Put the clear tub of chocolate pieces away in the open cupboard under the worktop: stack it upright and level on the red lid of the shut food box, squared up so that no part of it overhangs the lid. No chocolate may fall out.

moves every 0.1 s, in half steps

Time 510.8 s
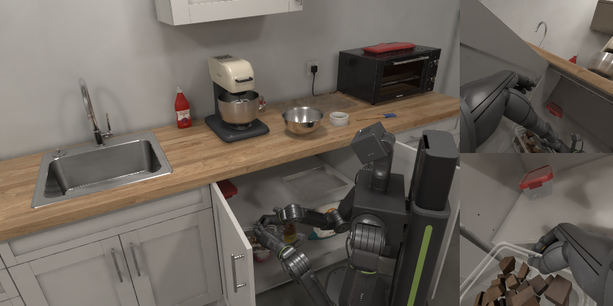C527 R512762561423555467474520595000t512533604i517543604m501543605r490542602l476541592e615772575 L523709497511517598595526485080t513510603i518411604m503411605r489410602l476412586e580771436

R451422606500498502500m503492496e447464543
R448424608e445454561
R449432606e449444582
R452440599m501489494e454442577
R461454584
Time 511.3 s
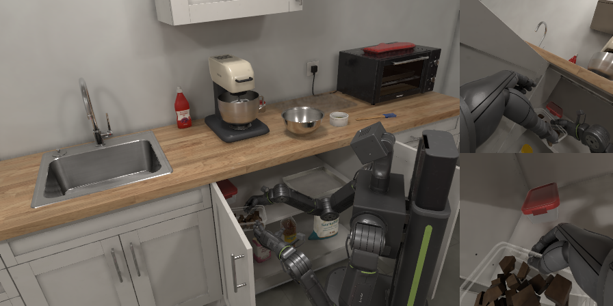C527 R501749582423555467473519594000t513533604i517543604m502543605r490542602l476541592e604763587 L523709497511517598595526485080t513510603i518411604m503411605r489410602l476412586e580771436

R469466565
R481480543i499485492m503492496
R491488523
hold
Rm501490495
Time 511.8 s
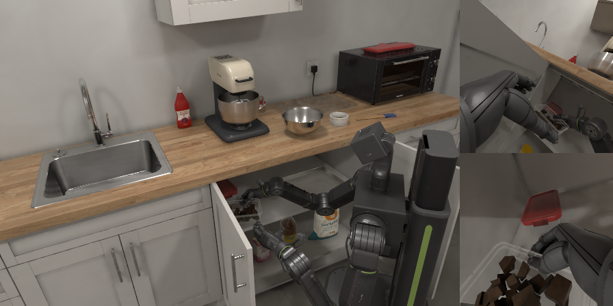C527 R498746589423555467473519594000t513533604i518543604m503543605r490542602l476541592e601758592 L523709497511517598595526485080t513510603i518411604m503411605r489410602l476412586e580771436

L502500500
hold
hold
R500498500498500500500
R500498498
hold
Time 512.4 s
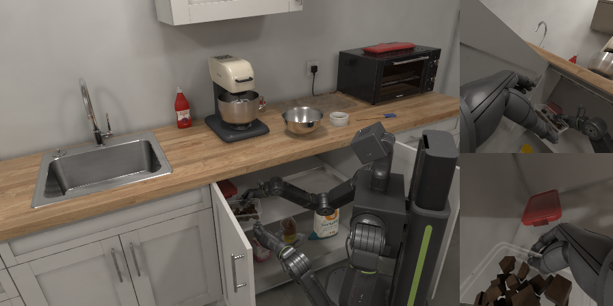C527 R497746589423555467473520594000t513533604i518543604m501543605r490542602l476541592e601758592 L523709497511517598595526485080t513510603i518411604m503411605r489410602l476412586e580771436

hold
hold
R497492516500502500500
R491484533498506500500
R486472558498514500500
R483464578498520500500
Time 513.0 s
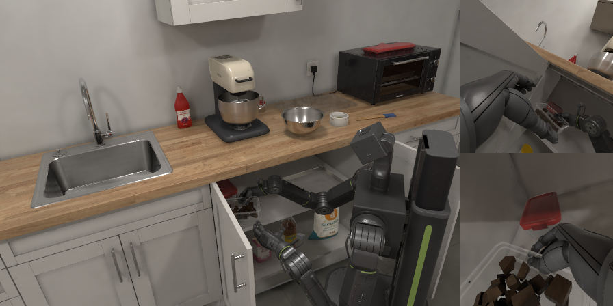C527 R496745592423555468475520595000t513533604i518543604m501543605r490542602l476541592e599756592 L523709497511517598595526485080t513510603i518411604m503411605r489410602l476412586e580771436

R479458598498528498500
R477458608498534498500m503490494r500498499
R478460610498540498500e460448519
R482466604500542500500
R487472595500546500500e460456498
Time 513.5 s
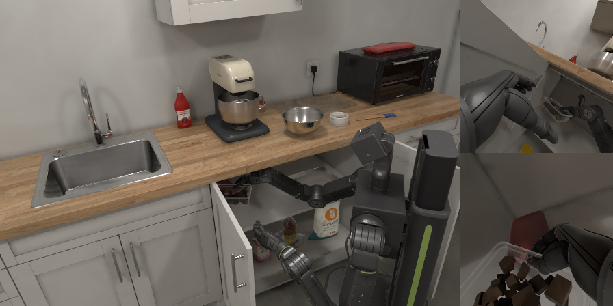C527 R491737612419556485496521598000t513533604i518543604m502543605r489542602l476541592e591747596 L523709497511517598595526485080t513510603i518411604m503411605r489410602l476412586e580771436

R492480582500548502500e455470469
R495490566500548502500e451478450
R499498555500548500500e452480444
R501504549500548500500e455476450
R501506545500548500500e459468461
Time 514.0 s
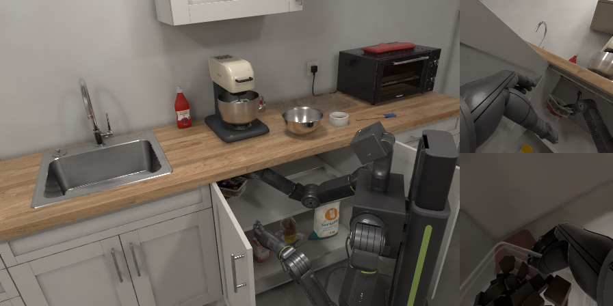C527 R489735630418556514530521593000t513533604i518543604m502543605r489542602l476541592e583742588 L523709497511517598595526485080t513510603i518411604m503411605r489410602l476412586e580771436

R499508545500546500500e462458474
R500506543500542500500e464452485
R498506540500538500500
R499506535500532500500
R500504533500526500500t505531482m502489494
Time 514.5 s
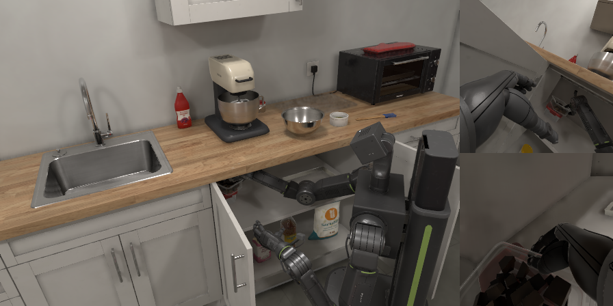C527 R488737639426556537555520581000t513533604i518543604m502543605r489542602l476541592e576733585 L523709497511517598595526485080t513510603i518411604m503411605r489410602l476412586e580771436

R500504531500522502500
R500504531500518502500
R500504529500516502500
Rr501497499l501499499
hold
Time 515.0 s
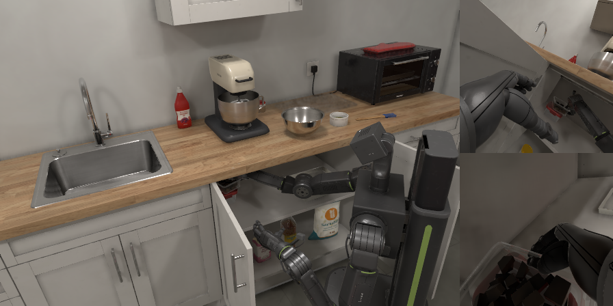C527 R487738645431556546565520574000t513532604i518542604m507543605r489543602l476541592e573724585 L523709497511517598595526485080t513510603i518411604m503411605r489410602l476412586e580771436

R504498503
hold
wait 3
R502500500498500502500
R502506500494502501500t506531482m497488493l502499500
R502508498492502500500
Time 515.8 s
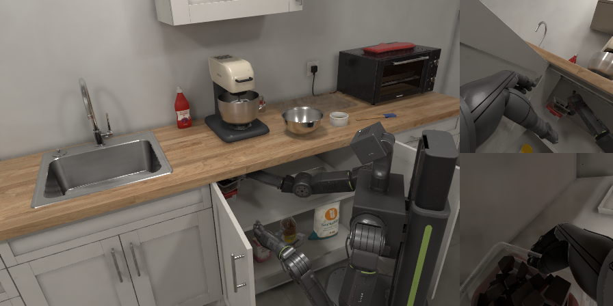C527 R487739646431556546566521572000t513532604i518542604m506543605r490543602l477541591e572723585 L523709497511517598595526485080t513510603i518411604m503411605r489410602l476412586e580771436

R504510499492502500500
R504510499
R504512501m500489494r500496499l500499500
R502512500
R502512500
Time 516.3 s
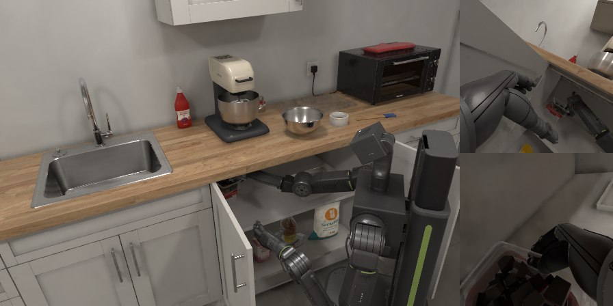C527 R488742646432558545567523571000t513532604i518542604m505543605r489543603l477540592e572722585 L523709497511517598595526485080t513510603i518411604m503411605r489410602l476412586e580771436

Rt507531482r501494498
R502498500
hold
hold
Rr501494497l499500500
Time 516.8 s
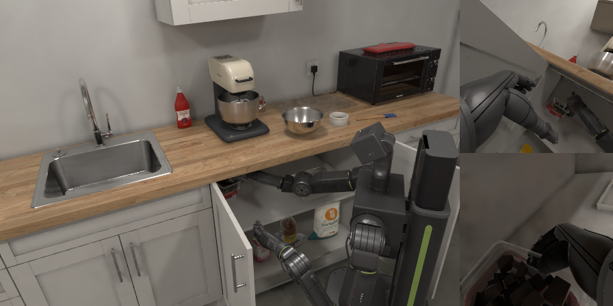C527 R488742646432558545567523571000t514532604i518542604m506543605r489542603l477540592e572722585 L523709497511517598595526485080t513510603i518411604m503411605r489410602l476412586e580771436

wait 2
Rt506529484i498488493m499490494
R502498498498500502500t505525488i498490495m499491495
R502496498t505521490i498492496m499493496
R500496500497498506500t505519492i499493497m500494497
R498496500496498507500t504517493i501495498r502495498
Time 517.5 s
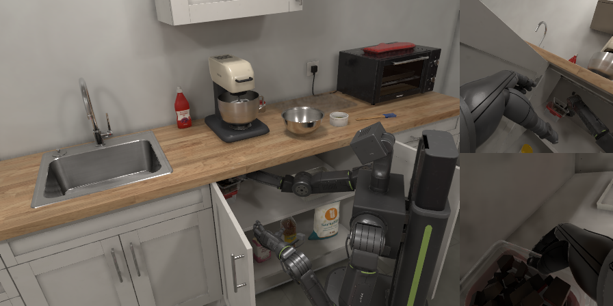C527 R487742646431558544566524571000t513532604i517543604m503543605r489542603l477540592e572722585 L523709497511517598595526485080t513510603i518411604m503411605r489410602l476412586e580771436

R496496501494498511500t504516493i500496498m500496498
R494498501493496513500t504516494r501496498
R492498500493496515500t504515494r500497498
R490498500493496515500t504514495i500496499
R492498500493496513500i500497499m500496499
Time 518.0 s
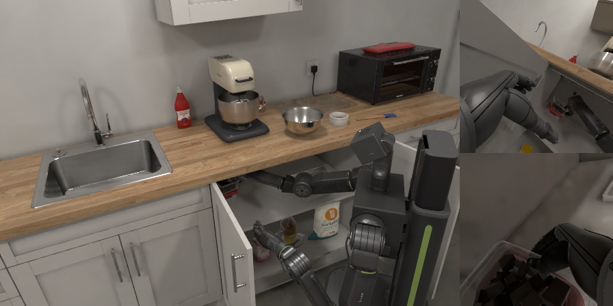C527 R485742646426554540562532571000t513531604i517543604m503543605r489542603l477540592e573723586 L523709497511517598595526485080t513510603i518411604m503411605r489410602l476412586e580771436

R492498500496496511500
R494498501496498511500e504500511
Rt503514495m501497498
R500498500497498506500
hold
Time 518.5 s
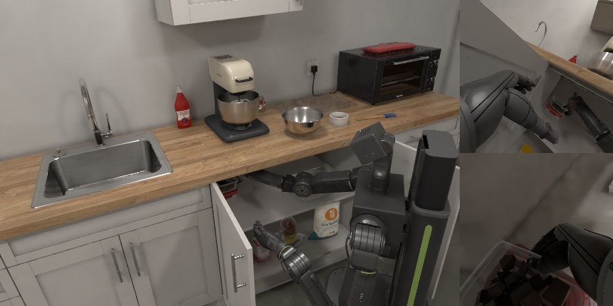C527 R484742646422550538559537571000t513531604i517543604m503544605r489542603l477540592e573724587 L523709497511517598595526485080t513510603i518411604m503411605r489410602l476412586e580771435

Rt503513495m500496498
R502498500500500502500
hold
hold
hold
R502496498t503512496i500498500m501497499
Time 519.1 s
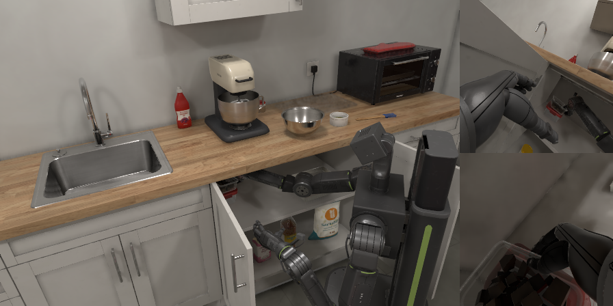C527 R483742646422550538559538572000t513531604i517543604m503544605r489543603l477540592e573724587 L523709497511517598595526485080t513510603i518411604m503411605r489410602l476412586e580771435

R502494498t502511497i500499500
Rt502510497
Rt502510497
Rt502509497
R502496500
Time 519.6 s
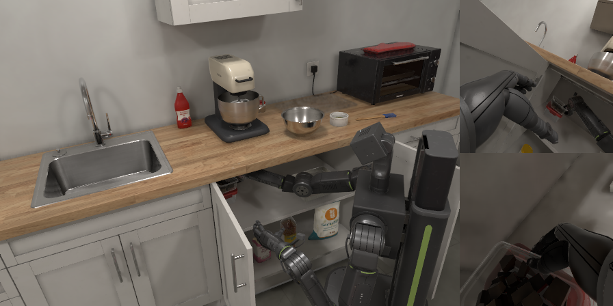C527 R483742646422550538559538572000t513531604i517544604m504544606r489543603l477540592e573724587 L523709497511517598595526485080t513510603i518411604m503411605r489410602l476412586e580771435

Ri501499500
Ri501500500
hold
Rt502509497l500501500
Ri500499499
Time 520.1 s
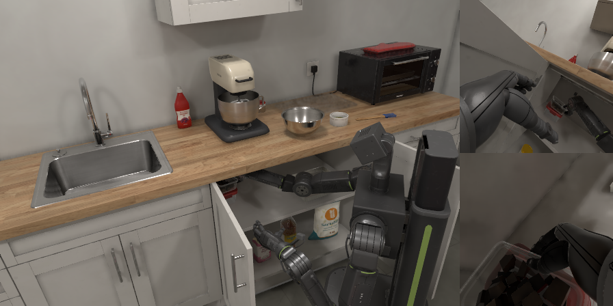C527 R483742646422550537559538572001t513531604i518544605m504544606r489543603l477541592e573724587 L523709497511517598595526485080t513510603i518411604m503411605r489410602l476412586e580771435

hold
hold
R502498498t501504498m500498499r501498499
R502500498t500500501i500500501m500499500r500499500
Rt500499500i500501500m500501500r500501500l500501500
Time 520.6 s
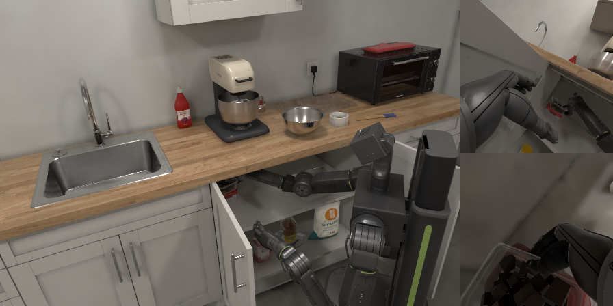C527 R483742646422550538559538572004t512527605i518544605m503544606r489544603l477542592e573724587 L523709497511517598595526485080t513510603i518411604m503411605r489410602l476412586e580771435

Rt501500500i500502500m500502500r500501500l499502500
Rt501500499i500503500m500503500r500502499l500502500
R504500501500500500500t501499499i500504500m500504500r500503500l500502500
R505498497504496499500t500493499i500510501m500511500r499511500l500513500
R507496495509494498500t500492500r501508499
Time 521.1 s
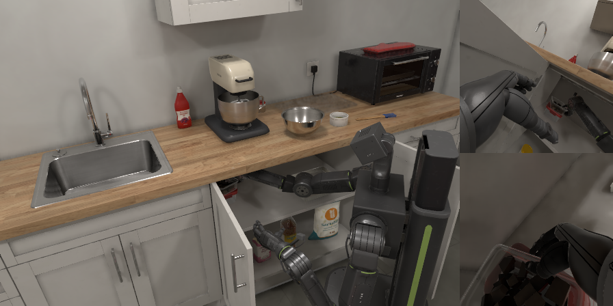C527 R483742646422550537558537573016t513523604i518552605m503552606r489551603l476550592e573724587 L523709497511517598595526485080t513510603i518411604m503411605r489410602l476412586e580771435

R508496489513490496500t500495500i500507501r501508499l500509500
R509496487515488497500t500500501l501506500
R511494486517486497500t500502500
R511494486517486497500
R509496487515488497500
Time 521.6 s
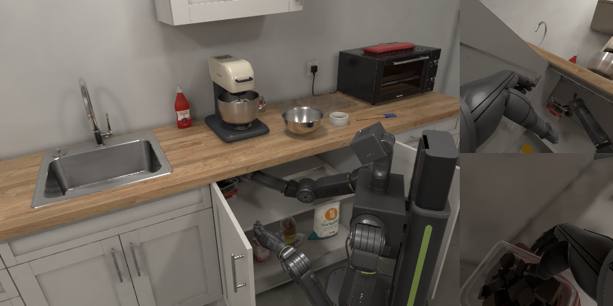C527 R485741643420548536552527581022t513522605i518556605m503557606r490557602l477559592e577733587 L523709497511517598595526485080t513510603i518411604m503411605r489410602l476412586e580771435

R508496491511492496500
R505498495
R503498496
hold
hold
R502498500500496502500t500505500i500495500m500494500r500496500l500495500
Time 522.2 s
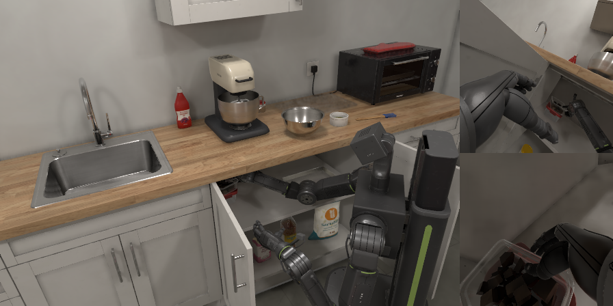C527 R485741642419548535550524583022t513522604i518556605m503557606r490557602l477559592e578736587 L523709497511517598595526485080t513510603i518411604m503411605r489410602l476412586e580771435

R502498500502492502500
R502498500502492502500t500505500i500494500m500494500r500496500l500494500
R502500500500492500500t500504500i500494500m500494499r500495500l500494499
R500500500500494500500t500504500i500494500m500494500l500494500
Rt500504500i500494500m500494500r500495500l500494500
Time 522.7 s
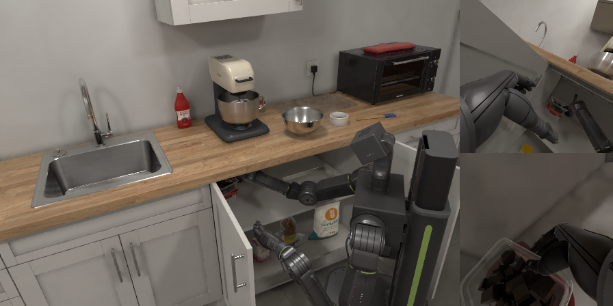C527 R485741642418547531546524586006t513529605i518548606m503547605r490550602l477550592e580738588 L523709497511517598595526485080t513510603i518411604m503411605r489410602l476412586e580771435

R502498500t500504500i500495500m500495500r500495500l500495500
Rt500503499i500497499m500499499r500493500l500493500
Rt501511496i499494497m500498498r500493500
Rt502518493i499490495m500496497
R502496500t501516494i499493496
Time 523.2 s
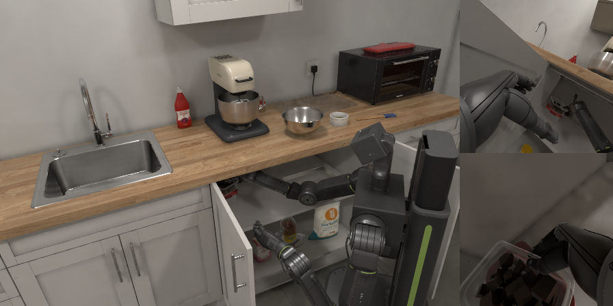C527 R485741642417547531546524586000t513531604i518543606m503544605r489542603l477541592e580738588 L523709497511517598595526485080t513510603i518411604m503411605r489410602l476412586e580771435

R502494498500502500500t501513495i500495497m500498499r500497499
R502492498500506500500
R500492498500510500500t502514495i500494497r501496498
R500494498500516502500t502516494i499493497m501497499r501495498
R498496498500520502500t502518493i499492497
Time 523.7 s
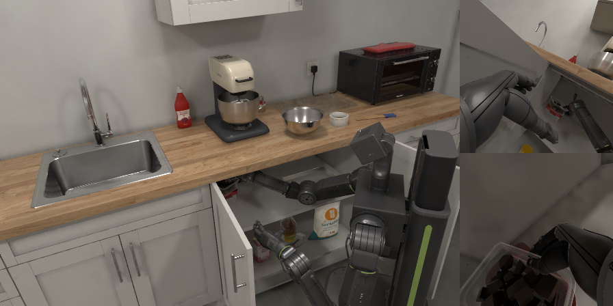C527 R485740642419547535550523584000t513532604i518544605m503544605r489542603l477541592e578736587 L523709497511517598595526485080t513510603i518411604m503411605r489410602l476412586e580771435

R499496496500522502500
R499496496500524500500
R500496498500520500500r502494497
R500496498500516502500
R502496498500512502500
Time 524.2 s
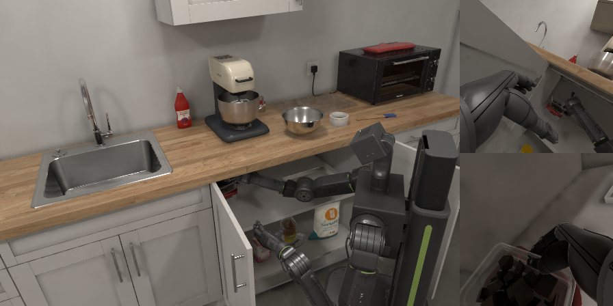C527 R485740642425547546561523576000t513532604i518543605m504544605r489542603l477541592e574729585 L523709497511517598595526485080t513510603i518411604m503411605r489410602l476412586e580771435

hold
hold
hold
hold
R502496500499502504500
R502494498501502506500
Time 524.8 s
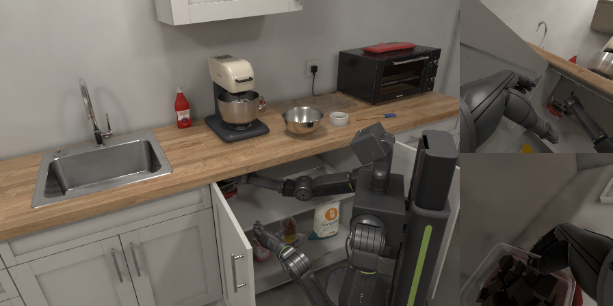C527 R485740642427547549564523573000t513532604i518543605m504544605r489542603l477541592e573727584 L523709497511517598595526485080t513510603i518411604m503411605r489410602l476412586e580771435

R502492498501506504500e497486504
R503492496502510502500e493474503
R502494498500512502500
R504494499500514502500
R502496498498514502500
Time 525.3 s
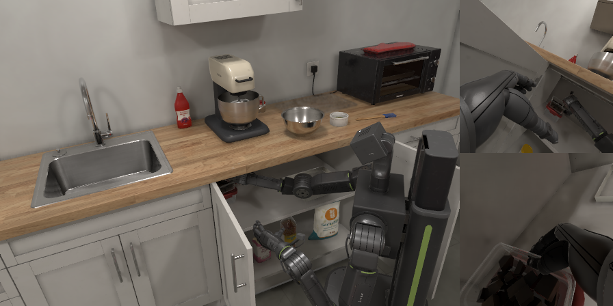C527 R485739642429545554568524569000t513532604i518543605m504544605r489542603l477541592e572723584 L523709497511517598595526485080t513510603i518411604m503411605r489410602l476412586e580771436

R504496499500512502500
R504496499500510502500
hold
hold
R504496499t503518493i499493497m500498499r501494497
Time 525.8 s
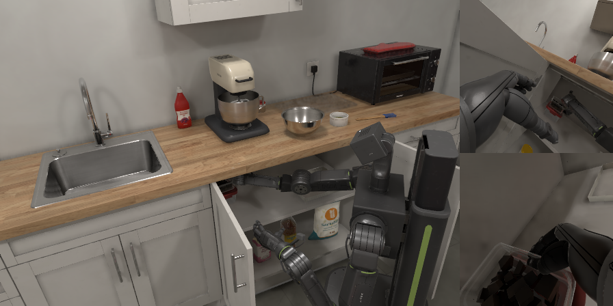C527 R485739642433545558572524565000t513532604i518543605m504544605r489542603l477541592e569716582 L523709497511517598595526485080t513510603i518411604m503411605r489410602l476412586e580771436

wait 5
R504496501
hold
hold
hold
R504498499
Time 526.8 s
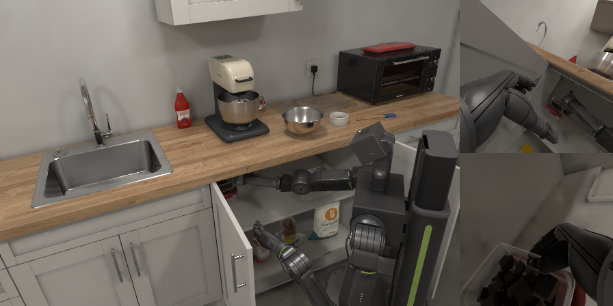C527 R485739642433545558572524565000t513532604i517544605m504544605r489542602l477541592e569717582 L523709497511517598595526485080t513510603i518411604m503411605r489410602l476412586e580771436

R504502499502500502500
R504508499504500503500e501502506
R504510499e501500506
R504512499504500501500e499498506
R504512499r501493496
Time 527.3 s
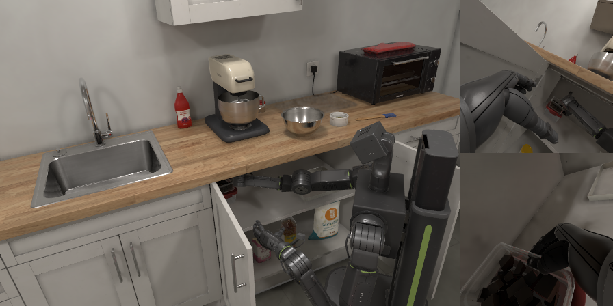C527 R485741641432544559572523565000t513532604i517544605m504544605r489542602l477541592e570717583 L523709497511517598595526485080t513510603i518411604m503411605r489410602l476412586e580770436

R504498499500500502500
hold
R502496500
hold
hold
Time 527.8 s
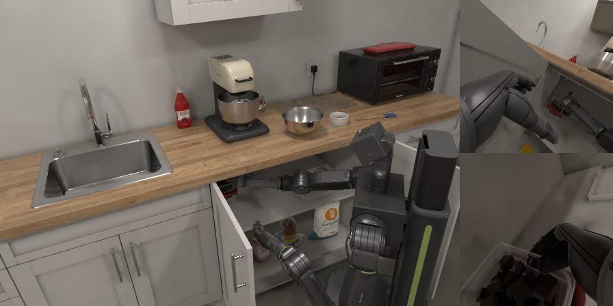C527 R485741642432544559572523565000t513532604i517544605m504544605r488542602l477541592e570718583 L523709497511517598595526485080t513510603i518411604m503411605r489410602l476412586e580771436

hold
R504498499500500500500t502517493i500494497m500499500
R504498501t501508497i500497499r501497499
Rt500499500i499500500m500500499r500501500
R502498500500500500500i500501500m500501500l500501500
Rt500499500i500502500m500502500r500502500l500502500
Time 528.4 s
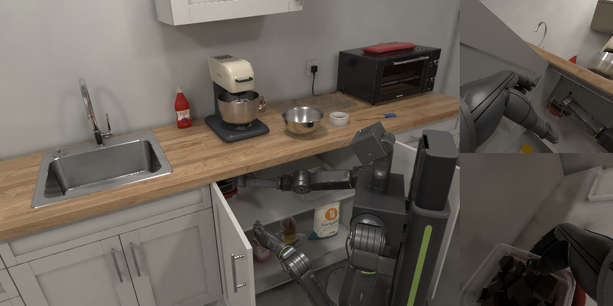C527 R485741642433544559572523565003t513530604i517545605m504545605r488543602l477542592e570717583 L523709497511517598595526485080t513510603i518411604m503411605r489410602l476412586e580771436

Rt500499500i500503500m500503500r500502500l500503500
Rt500497500i500504500m500504500r500503500l500504500
Rt500492500i500511500m500510500r500514500l499513500
Rt500490500i500512500m500512500r500512500l499515500
Rt500493500r501509500l500511500
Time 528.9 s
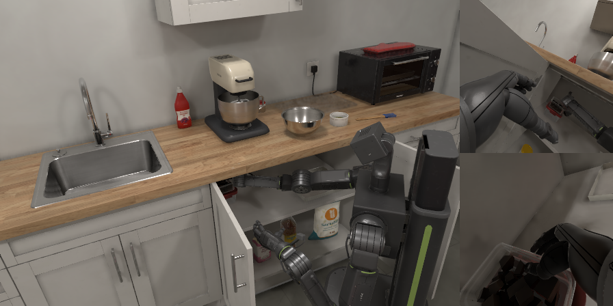C527 R485741642433544559572523565019t513523604i518555605m504555605r488555602l477554592e570717583 L523709497511517598595526485080t513510603i518411604m503411605r489410602l476412586e580771436

Rr501506500l501507500
Ri500502500m500502501l500505500
Rt500499500
hold
hold
R504488499504500503500
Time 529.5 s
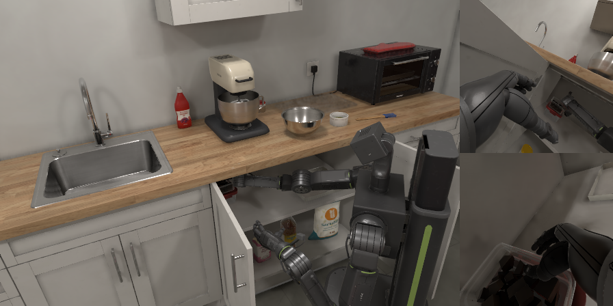C527 R485741642433544559572523565028t513519604i518560605m504560606r489560602l477562592e570717583 L523709497511517598595526485080t513510603i518411604m503411605r489410602l476412586e580771436

R504472499509500504500
R505458497513500507500
R505450497515498507500e513526507
R506454489513490507500e515554495
R517464485509484506500e525580495
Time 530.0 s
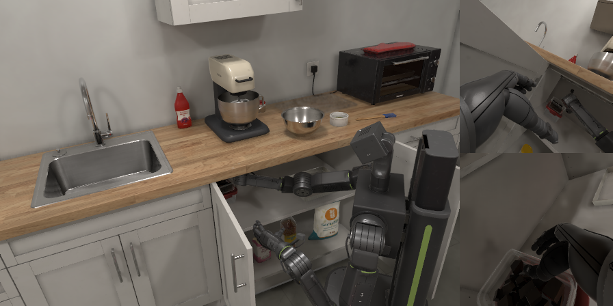C527 R485733640429536560569521569028t513519604i517560605m504560606r489560602l477562592e572722584 L523709497511517598595526485080t513510603i518411604m503411605r489410602l476412586e580771436

R526476481506478503500e538596495
R536488474502470500500e550602504
R541500457502464500500
R545514437500460500500
R549528418502462500500
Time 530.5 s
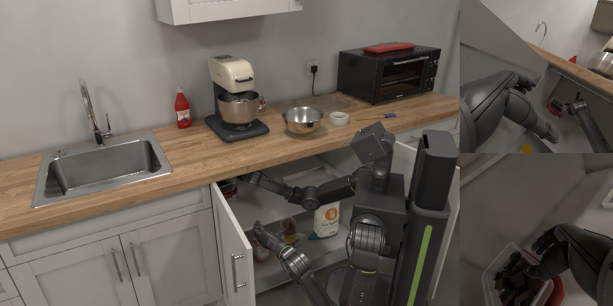C527 R491732633418536545554520582028t513519604i518560605m504560606r489560602l477562592e582742584 L523709497511517598595526485080t513510603i518411604m503411605r489410602l476412586e580770436

R549538404502464500500e571598469
R549546394502468502500
R548550389502472502500
R545550395502476502500
R541548404502480502500e561558451
